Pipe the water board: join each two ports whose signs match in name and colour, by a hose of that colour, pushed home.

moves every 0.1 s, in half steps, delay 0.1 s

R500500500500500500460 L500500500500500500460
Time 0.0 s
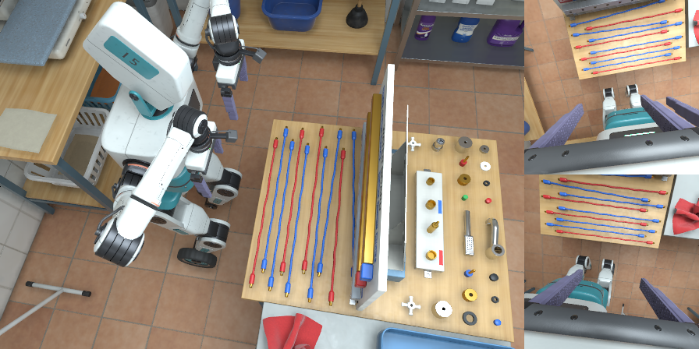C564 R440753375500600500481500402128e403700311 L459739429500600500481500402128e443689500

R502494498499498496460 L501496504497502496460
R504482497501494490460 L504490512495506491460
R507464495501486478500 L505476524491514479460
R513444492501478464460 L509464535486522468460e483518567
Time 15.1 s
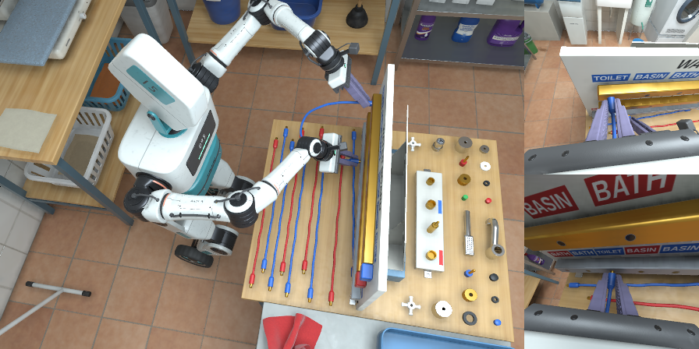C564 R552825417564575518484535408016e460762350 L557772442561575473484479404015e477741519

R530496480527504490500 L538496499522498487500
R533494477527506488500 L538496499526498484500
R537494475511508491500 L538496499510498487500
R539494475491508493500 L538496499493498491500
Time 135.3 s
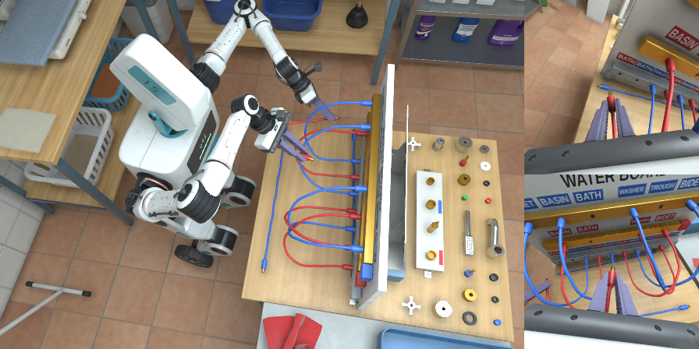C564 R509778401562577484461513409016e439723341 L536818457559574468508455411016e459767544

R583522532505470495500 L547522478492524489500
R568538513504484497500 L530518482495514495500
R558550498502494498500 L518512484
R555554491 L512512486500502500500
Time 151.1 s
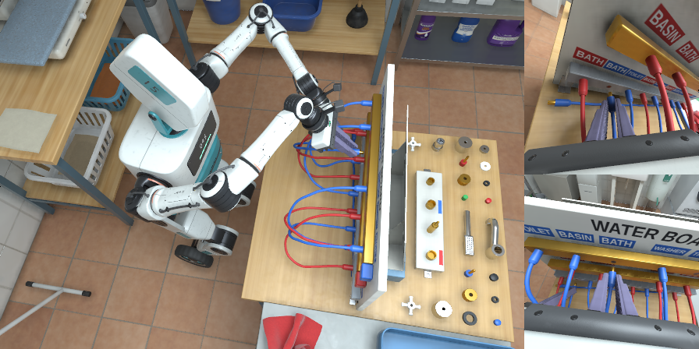C564 R543772398562578490483500401015e450733352 L549825434554559441487436424016e472765534

R520500497 L522500497
R518500496500500498500 L520500497
R517500494 L518498500500498498500
R519500491 L520496499
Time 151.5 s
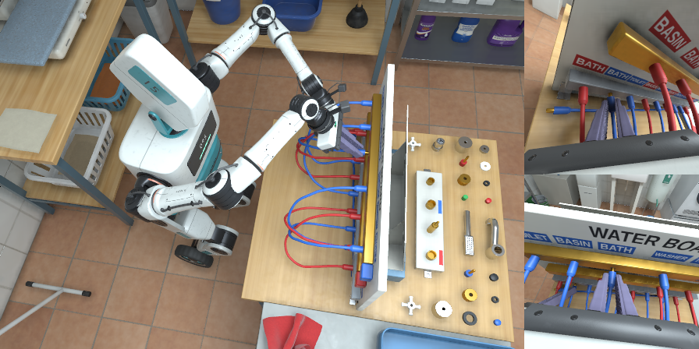C564 R547772397563577490484500401015e451734354 L553825433555559441487436424015e475764532

L518496500
R513500492499502496500 L514496500
hold
hold
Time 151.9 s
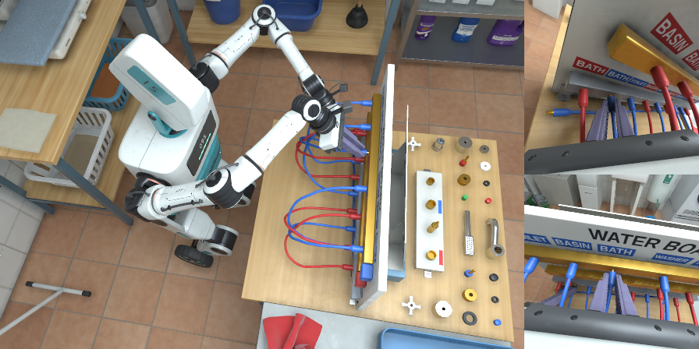C564 R548772397563577490484500401015e451735355 L554825433555559441487436424015e475764531

L522496501490496497500
L529494502478494499500
L534494502469494498500
R511500492501500496500 L539492503469494498500
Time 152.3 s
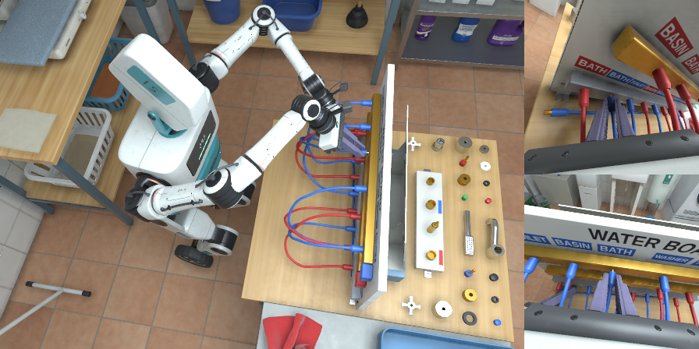C564 R548772397563577490484501401015e451735355 L555825433555555437489430430015e475766532

R519498489509502495500 L539492505487494496500
R524498487521502491500 L539490503509494493500
R530498484529502488500 L541492503521494491500
R536498479527504488500 L543492502525494491500
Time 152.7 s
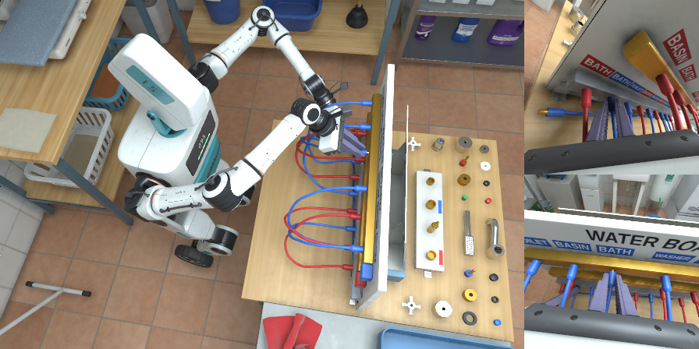C564 R549772397564577496484509402015e451736351 L556825433555549433489424436015e474767533

R538498479511504491500 L543492502511494492500
R540498479491504491500 L543492502493494495500
R540498479475506493500 L543492502487494496500
R538498479471504496500 L543490502489494495500
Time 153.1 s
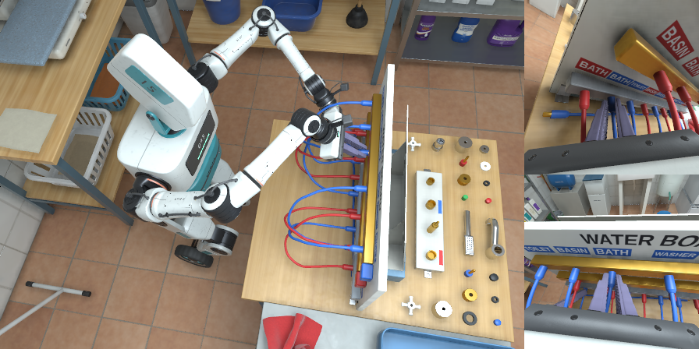C564 R550772397565576504485518403015e451738347 L556825433556554437488430429015e475766532

R536498479487504494500 L543492502503494494500
R538498479505502489500 L540492501515494492500
R537498477511502489500 L532494500515496492500
L520496499509498495500
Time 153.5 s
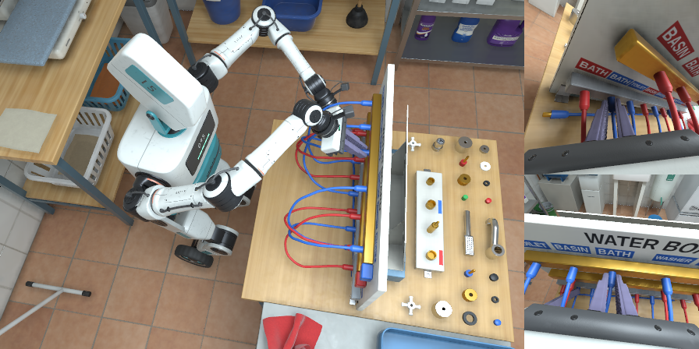C564 R550772397564577496484509402015e452737352 L556825433555556439488432427015e476766531

R537498477493504491500 L510498499506500497500
R536498479483504492500 L500500498e498492500
R528498482481502494500 L498500498500500500500e496494503
R517498488487502496500
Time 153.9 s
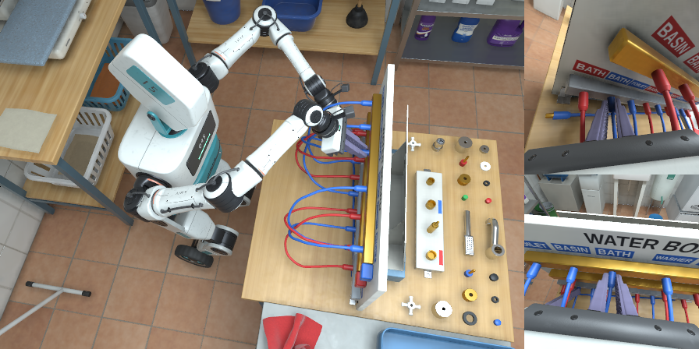C564 R550772397563577494484506402016e452736354 L556825433556559442487436424015e476765530

R507500493494502497500
R498500498496500499500
R496500499498500500500
R496500501
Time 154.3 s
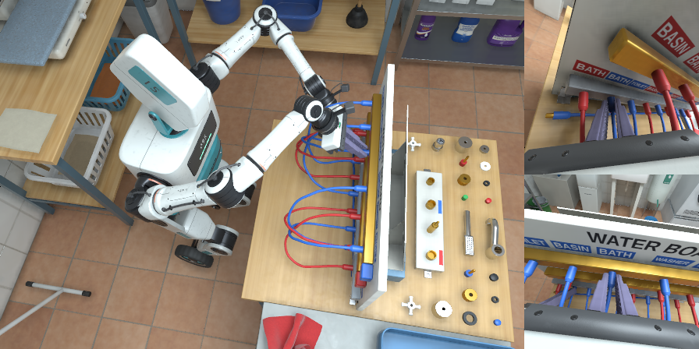C564 R550772397563577490484501401016e452736356 L556825433556559442488436424015e476765531

L500500498500502500500
hold
hold
R496500501500500500513 L498500498500500500513
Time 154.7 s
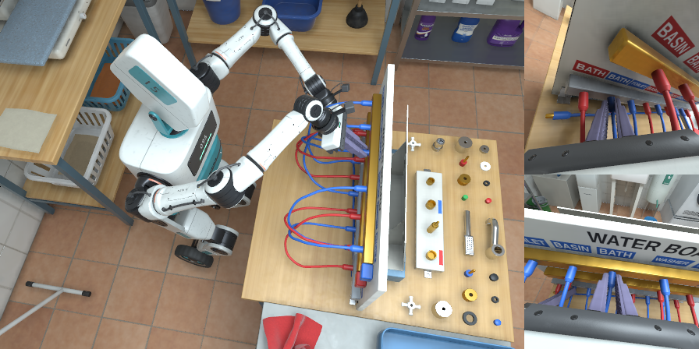C564 R550772397563577490484501401015e452736356 L556825433555559441487436424015e476764531

hold
hold
hold
hold
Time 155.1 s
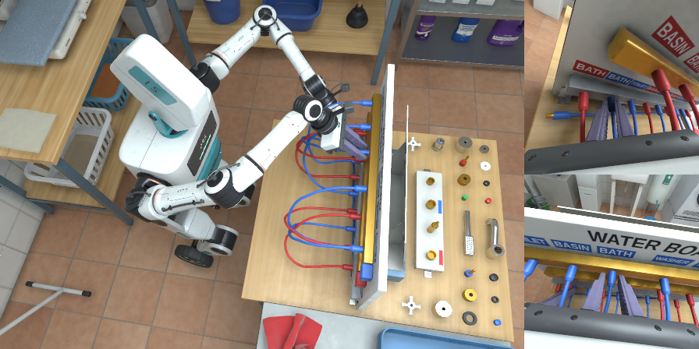C564 R550772397563577490483501401028e452735356 L556825433556559441487436424023e476765531

hold
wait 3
R496496501 L497496504
R490488501 L491490509
R480476505 L481478521
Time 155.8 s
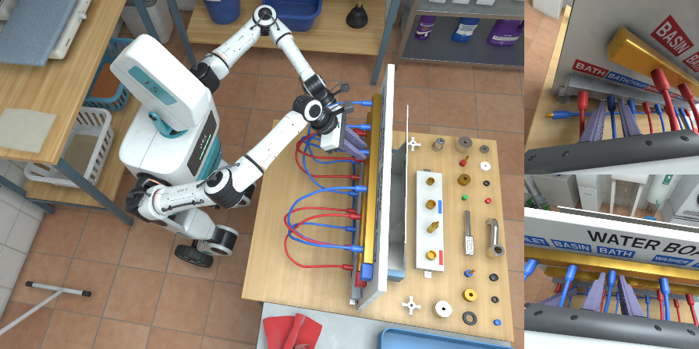C564 R549771397563577490483501401028e451735355 L555825433555559441487436424028e475765531

R471466506 L470464534
R466462504 L460452546
R466462502500502502500 L456446548
R468466486506506503500 L462454545499498506500
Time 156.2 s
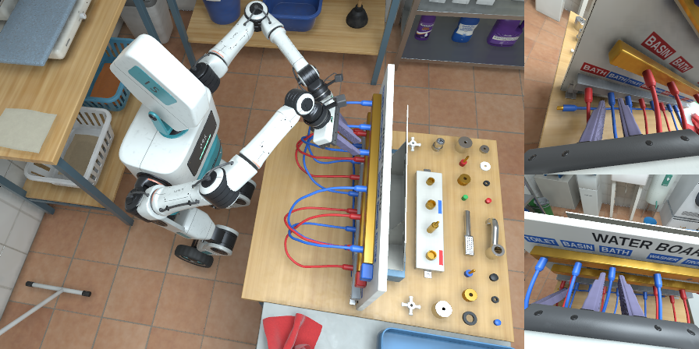C564 R544765398563577490484501401028e449731354 L549817440556559441487436424028e466766539

R465472464513510506500 L473466540496494513500
R465474432521516509500 L488484530494488517500
R462478410528520512500 L499500522495484521500
R464482398530520514500e469498415 L504506518493484525500
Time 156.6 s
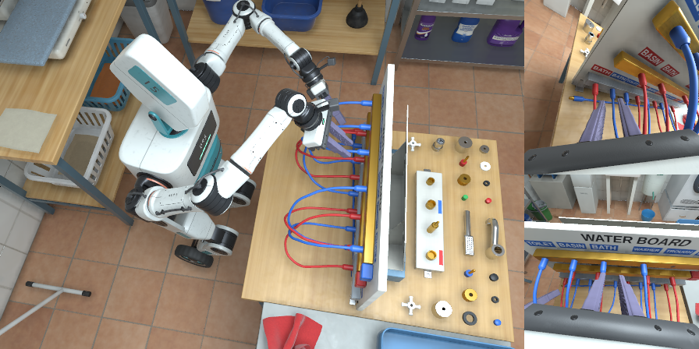C564 R536758390559580493476509404028e445727345 L543810449554561442496433426028e457769545

R466486394528520512500 L506508517493484525500
R468488393526522513500 L506510517495484523500
R468494393526522513500 L506512517495486521500
R472500391528522512500 L509514519493486521500
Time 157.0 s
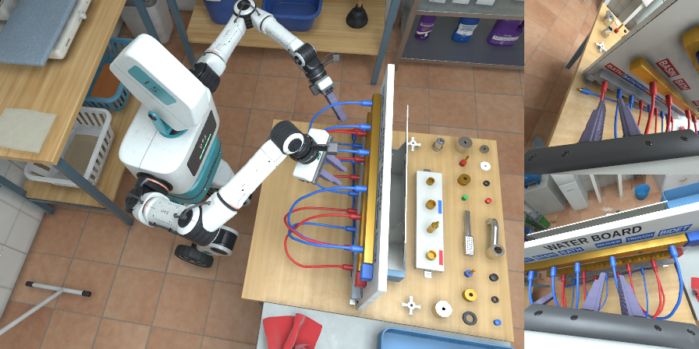C564 R528754367551586502459527413028e437728327 L544811453549568446518431430028e459767544

R472504391528520512500 L509514519493484523500
R474510392528522514500 L510514517493482525500
R476520394530524514500 L510516517493482525500
R479532398532524514500 L513520519493482525500
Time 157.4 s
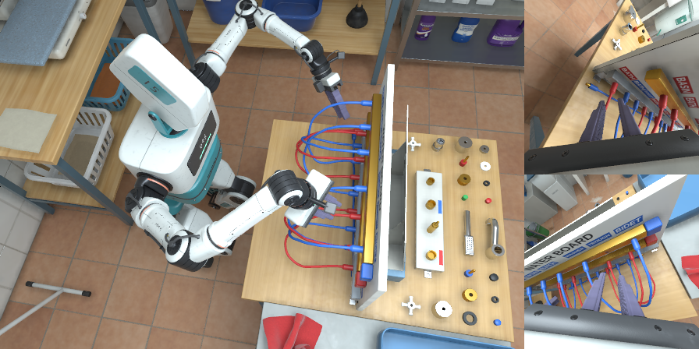C564 R521755342544589514442540429028e431734313 L546814457542574447539433437028e461766543

R481542402534526514500 L512522517493482527500
R486558411534528514500 L514524516492480529500
R488572423534528516500 L514524516492480529500e522486483
R492586441536526515500e486548468 L514526514492480529500
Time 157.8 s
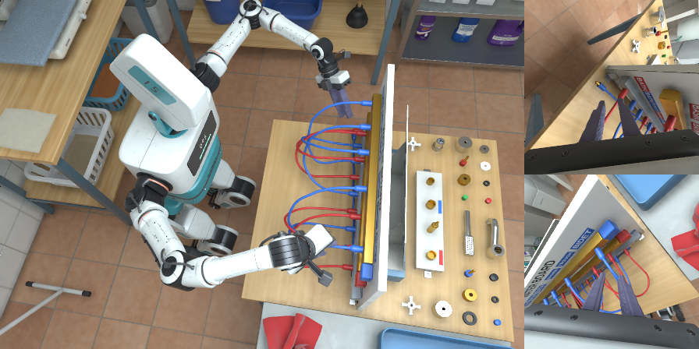C564 R517764321539587529426549454028e426743303 L548819461534579448561440448028e465765540

R498596456536526515500 L515526510492480529500
R502604469534526514500 L513528510492480529500
R506608483534526514500 L515526508491482527500
R507610495532524512500 L513526504493482525500
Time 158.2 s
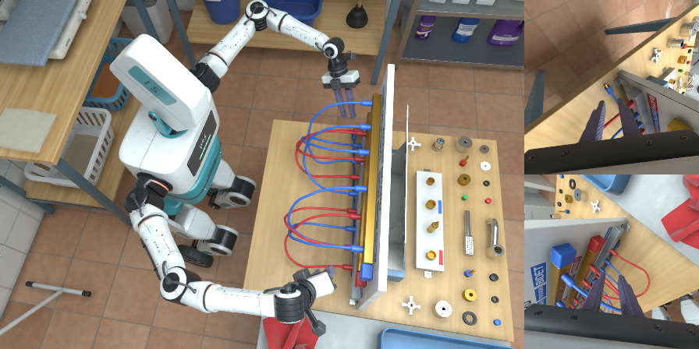C564 R516786310537581545414548484028e423756296 L552825464523582447580453463028e470763535

R510610503530524512500 L514526502495482523500
R511610511528522512500 L512524502493484523500
R512610515528520511500 L512522502493484521500
R512610517528520511500 L512524502495486521500
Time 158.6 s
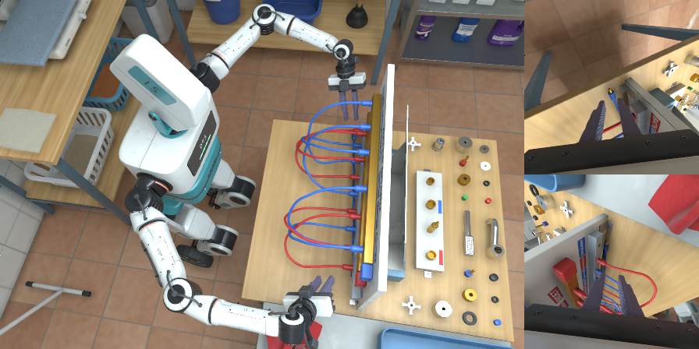C564 R518810310539572557409540511028e421770293 L554831464514582445592469477028e476763530

R512606515526520511500 L514522500495486521500
R512590513521516507500e507544509 L512518498494488517500
R509566511515512506500 L508514499496490513500
R505536505506508503500 L504508501
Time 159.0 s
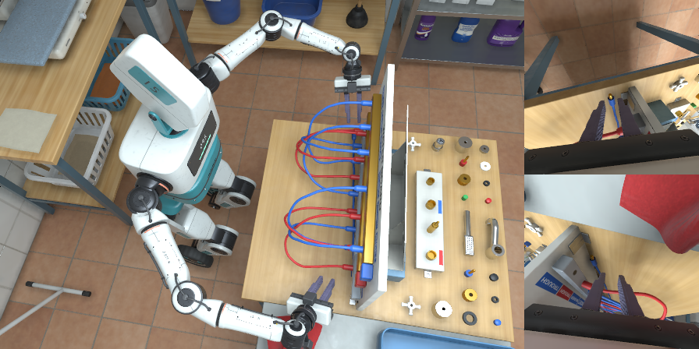C564 R521833314542563565409528531028e422783294 L557836464507581442598483488028e482765525

R502514502502504502500 L500504502500498502500
hold
hold
hold
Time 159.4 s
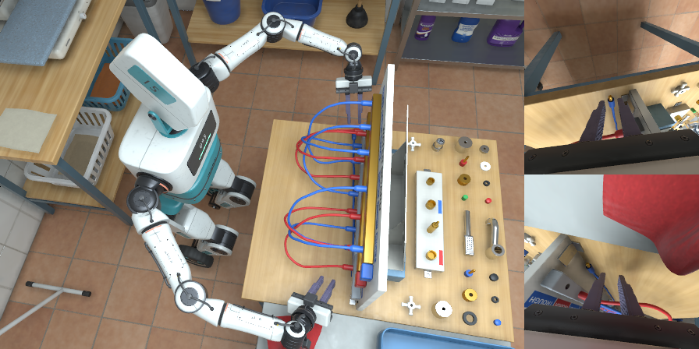C564 R522838314544562565410525536028e422786295 L558837465506581442599486491028e483766523

L501504490
R500500500 L499508478
L495516464500502500500
L497522460
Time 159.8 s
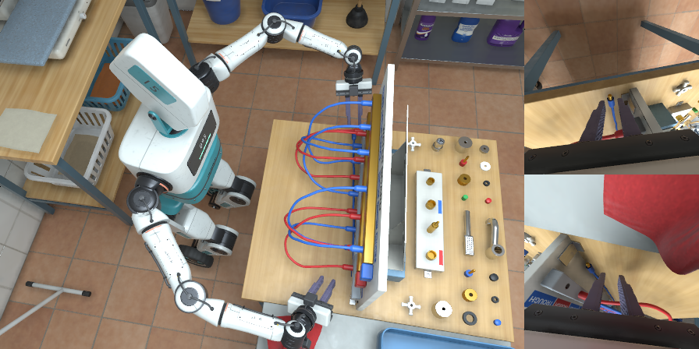C564 R522838314544562565410526536028e422785295 L558838461506581442599486491028e483766523

L498524468
L500524482500500502500
L501518494
L502512498
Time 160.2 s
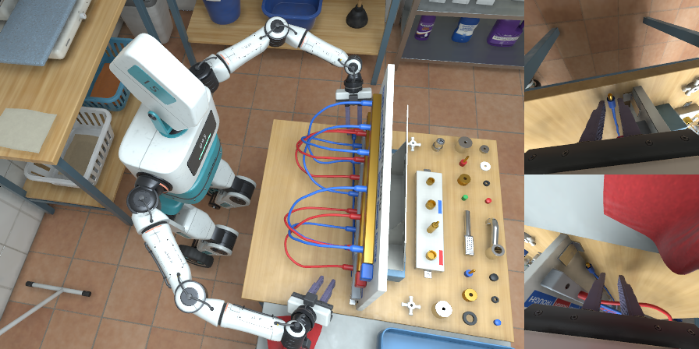C564 R522838314544562565410526536028e422785295 L557843455505581442599487490028e486768520

hold
hold
L500500500500500500472
hold
hold
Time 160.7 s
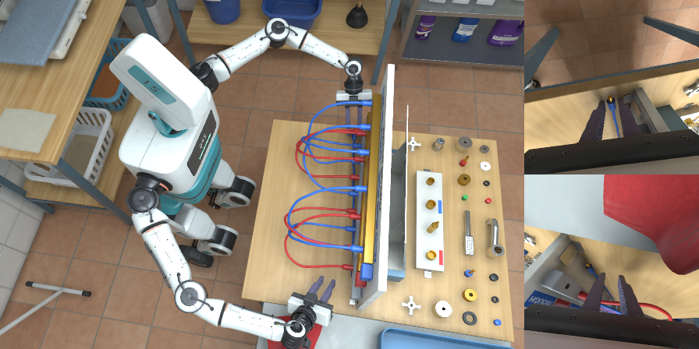C564 R522838314544562565410526536028e422785295 L557844455505581442599487490028e486768519

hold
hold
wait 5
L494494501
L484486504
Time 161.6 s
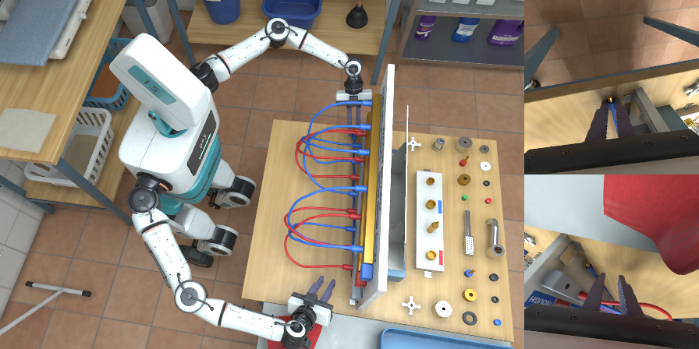C564 R522838314544562565410525536028e422785295 L557844455505581442599487490016e486768519

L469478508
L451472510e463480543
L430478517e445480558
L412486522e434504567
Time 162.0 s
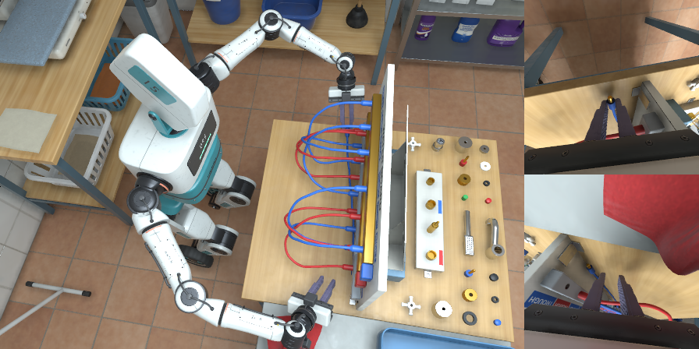C564 R522838314544562565410525536028e422786295 L549839457506581442599486490018e481765526

L404492525e426524568
L403494527e418522563
L400494525
L400494525
